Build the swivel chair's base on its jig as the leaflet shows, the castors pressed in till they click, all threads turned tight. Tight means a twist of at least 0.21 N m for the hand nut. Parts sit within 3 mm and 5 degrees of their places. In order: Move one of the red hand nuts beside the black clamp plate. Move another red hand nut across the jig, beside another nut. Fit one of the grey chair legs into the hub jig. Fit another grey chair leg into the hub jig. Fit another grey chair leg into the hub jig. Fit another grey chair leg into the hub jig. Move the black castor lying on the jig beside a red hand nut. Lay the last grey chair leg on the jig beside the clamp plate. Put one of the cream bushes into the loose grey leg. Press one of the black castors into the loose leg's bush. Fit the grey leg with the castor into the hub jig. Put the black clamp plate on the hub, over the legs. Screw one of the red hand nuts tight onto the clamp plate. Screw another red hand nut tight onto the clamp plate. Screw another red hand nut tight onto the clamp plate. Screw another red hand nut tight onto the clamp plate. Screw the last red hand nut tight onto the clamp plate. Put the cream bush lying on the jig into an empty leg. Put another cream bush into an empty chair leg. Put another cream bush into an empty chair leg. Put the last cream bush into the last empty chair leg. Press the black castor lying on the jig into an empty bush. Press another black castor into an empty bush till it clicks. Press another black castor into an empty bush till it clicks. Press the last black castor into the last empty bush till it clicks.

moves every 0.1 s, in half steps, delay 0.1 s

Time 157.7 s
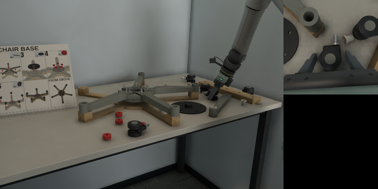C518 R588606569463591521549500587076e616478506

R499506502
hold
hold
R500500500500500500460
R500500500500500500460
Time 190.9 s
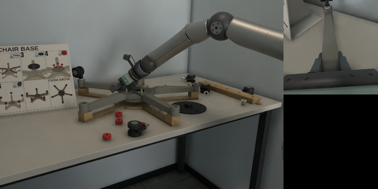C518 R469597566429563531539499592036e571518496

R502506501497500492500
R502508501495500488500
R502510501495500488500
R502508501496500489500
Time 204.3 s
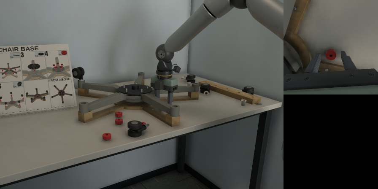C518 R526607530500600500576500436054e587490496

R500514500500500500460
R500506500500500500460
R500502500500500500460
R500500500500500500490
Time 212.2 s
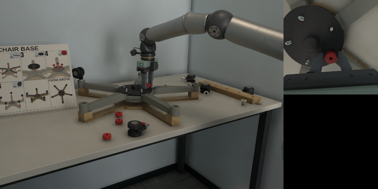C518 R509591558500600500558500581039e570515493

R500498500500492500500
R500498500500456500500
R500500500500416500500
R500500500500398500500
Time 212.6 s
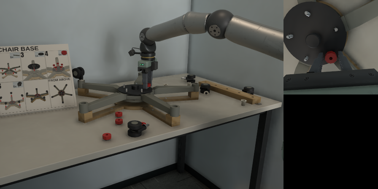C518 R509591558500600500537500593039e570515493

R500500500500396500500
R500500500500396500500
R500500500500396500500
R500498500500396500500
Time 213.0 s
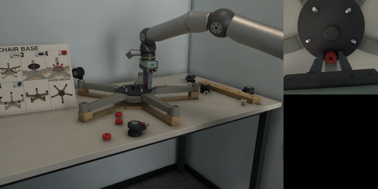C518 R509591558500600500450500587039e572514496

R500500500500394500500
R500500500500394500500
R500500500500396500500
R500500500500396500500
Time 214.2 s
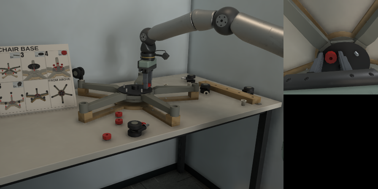C518 R509591558500600501481501402039e578513503

R500500500500396500500
R500502500498396499500
R500500500500396500500
R500500500500396500500
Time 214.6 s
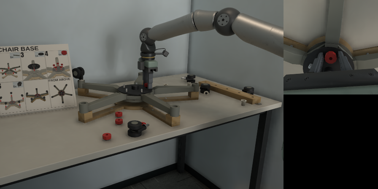C518 R509591558500600500558500418039e580513505

R500498500500396500500
R500502500500396500500
R500500500500396500500
R500498500500396500500
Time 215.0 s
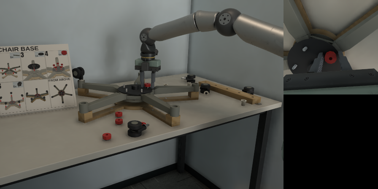C518 R509591558500600500599500485039e582514507

R500500500500402500500
R500500500500440500500
R500500500500480500500
hold
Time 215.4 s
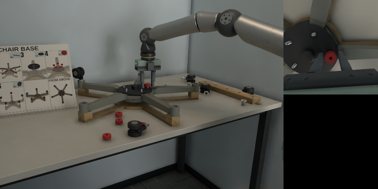C518 R509591558500600500595500532039e583515508

R500500500500500500461
hold
hold
hold
R500500500500508500500
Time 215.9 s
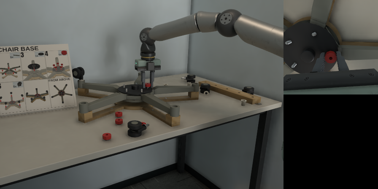C518 R509591558500600500595500532029e583515508

R500500500500546500500
R500500500500586500500
R500500500500600500500
R500500500500604500500
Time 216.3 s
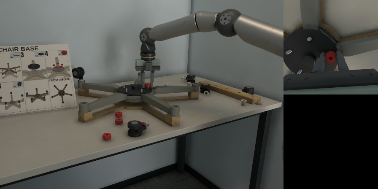C518 R509591558500600500599500488029e582514507

R500500500500606500500
R500500500500604500500
R500500500500604500500
R500500500500604500500
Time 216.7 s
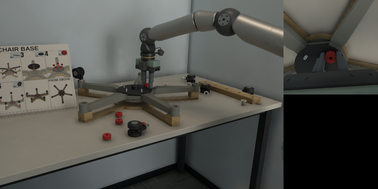C518 R509591558500600500560500420029e580513505

R500500500500604500500
R500500500500606500500
R500500500500606500500
R500500500500604500500
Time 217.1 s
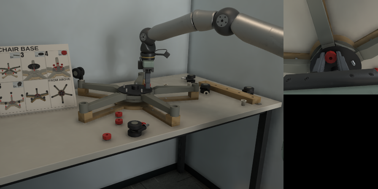C518 R509591558500600500494500400029e578513503

R500500500500604500500
R500500500500604500500
R500500500500604500500
R500500500500606500500
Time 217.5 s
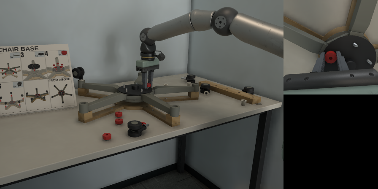C518 R509591558500600500418500443029e576513500

R500500500500606500500
R500500500500604500500
R500500500500604500500
R500500500500604500500
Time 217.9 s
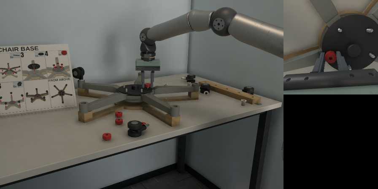C518 R509591558500600500402500520029e574513498

R500500500500604500500
R500500500500604500500
R498500499500606500500
R498500499500606500500
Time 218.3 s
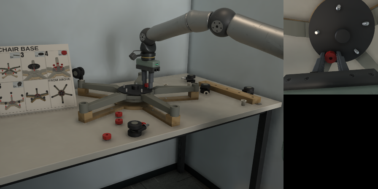C518 R509591558500600500438500579029e573514496

R500500500500604500500
R500500500500604500500
R500500500500604500500
R500500500500598500500
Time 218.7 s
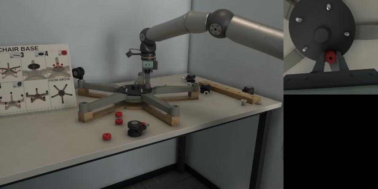C518 R509591558500600500515500599029e571515494

R498498499500560500500
R500498500500520500500
hold
hold
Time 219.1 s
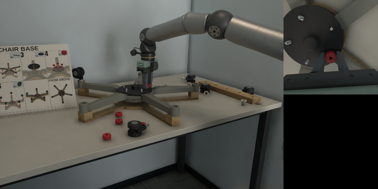C518 R509591558500600500558500581029e570515493

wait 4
R500496500500500500510
hold
hold
R500502500
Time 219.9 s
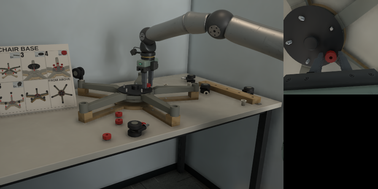C518 R509590558500600500558500581039e570515493

R500502500500474500500
R500502500500430500500
R502500501500402500500
R500500500500394500500
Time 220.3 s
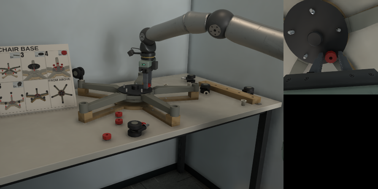C518 R509590558500600500516500599039e571515494

R500500497500392500500
R500500500500390500500
R502498501500390500500
R500500500500392500500
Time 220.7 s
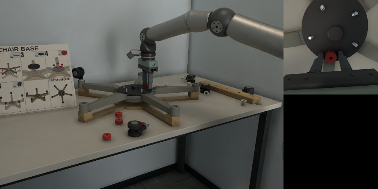C518 R509590558500600500437500578039e573513496

R500500500500392500500
R500500500500392500500
R500500500501392498500
R500500500501392498500
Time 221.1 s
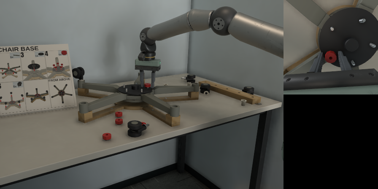C518 R509590558500600501400500506039e575512498

R500500500498390499500
R500500500498390499500
R500502500500392500500
R500500500500392500500
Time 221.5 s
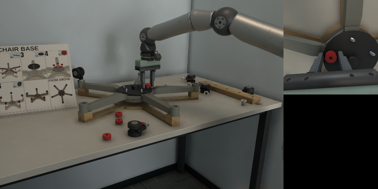C518 R509591558500600500422500437039e576513500

R502498501500392500500
R500500500500392500500
R500500500500392500500
R500500500501392498500
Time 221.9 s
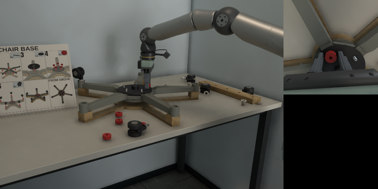C518 R509590558500600500505500400039e579513503

R500500500501392498500
R500500500500392500500
R500502500500392500500
R500500500500390500500
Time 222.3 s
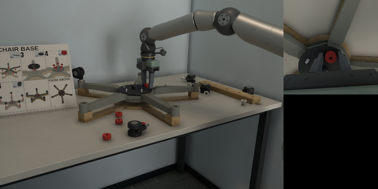C518 R509590558500600501577500436039e581513506

R500500500500416500500
R500500500500462500500
hold
R500500500500500500500
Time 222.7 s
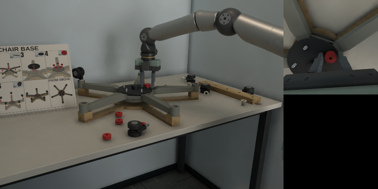C518 R509590558500600501595500470039e582514507

R500500500500500500461
hold
hold
hold
R500500500500526500500
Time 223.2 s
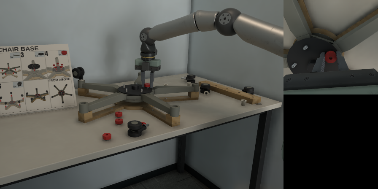C518 R509590558500600501595500470029e581514507

R500500500500570500500
R500500500500598500500
R500500500500608500500
R500500500500608500500
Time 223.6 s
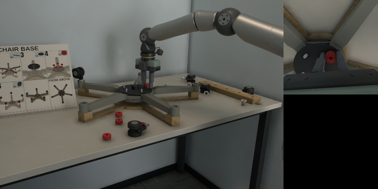C518 R509590558500600500565500424029e580513505

R500500500500608500500
R500500500502610501500
R500500500502610501500
R500500500500608500500
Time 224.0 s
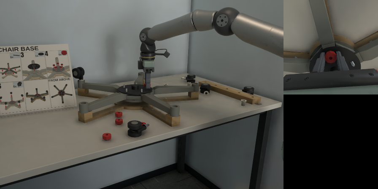C518 R509591558500600500487500401029e578513502

R500500500500608500500
R500500500500608500500
R500498500500608500500
R500498500502608501500
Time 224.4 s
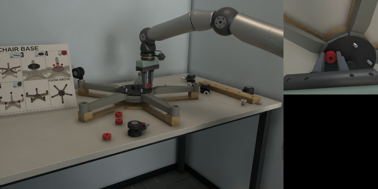C518 R509591558500600500418500443029e576513500

R500498500502610501500
R500498500500610500500
R500498500500608500500
R500498500500608500500
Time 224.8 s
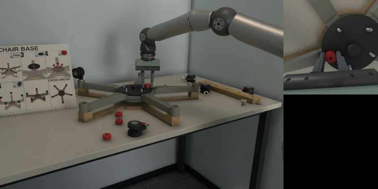C518 R509591558500600500403500524029e574513498

R500498500500608500500
R500498500500608500500
R500498500502608501500
R500498500502610501500
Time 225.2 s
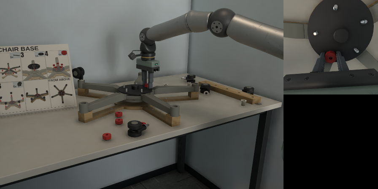C518 R509591558500600500452500588029e572514495

R500498500500608500500
R500498500500608500500
R501498498500610500500
R501498498500584500500
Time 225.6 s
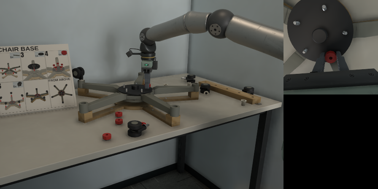C518 R509591558500600500533500594029e570515493

R501498498500538500500
hold
hold
R501498498500500500510
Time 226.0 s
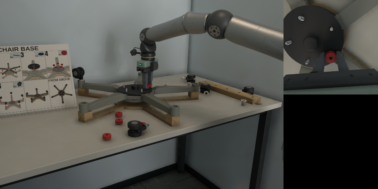C518 R509591558500600500558500581029e570515493

hold
R500500500500492500500
R500502500500452500500
R502502501501412498500
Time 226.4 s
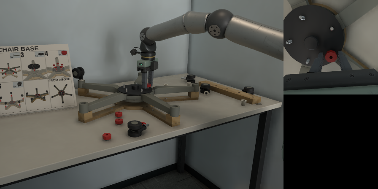C518 R509590558500600500552500585039e570515493

R502500501501396498500
R500500500500392500500
R500498500500390500500
R500500500500392500500
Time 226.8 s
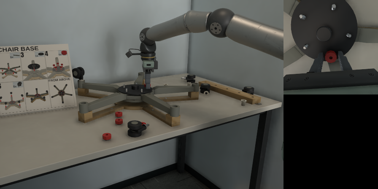C518 R509590558500600501475499597039e572513495

R500500500498392499500
R500500500498392499500
R500500500500392500500
R498500499500390500500
